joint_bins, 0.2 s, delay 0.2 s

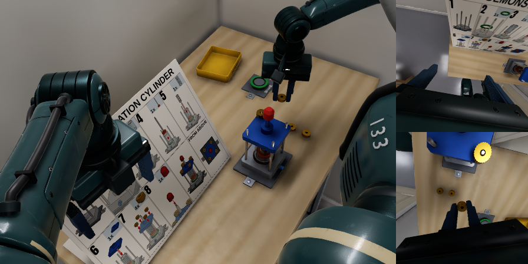R joints 85 60 -101 115 81 -77 -63, 399 -255 120, 0 0 -100, 87 49 0, 21. L joints -32 128 40 117 119 -77 47, 385 262 316, 0 0 -100, 0 -100 0, 110. Torso joints 494. Base. Camera 88 381 794, 46 -47 -76, -76 -64 -6

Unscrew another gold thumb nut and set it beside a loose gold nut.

108 121 132 114 117 138 213 0 128 128 128 128 128 128 128 255 128 128 128 128
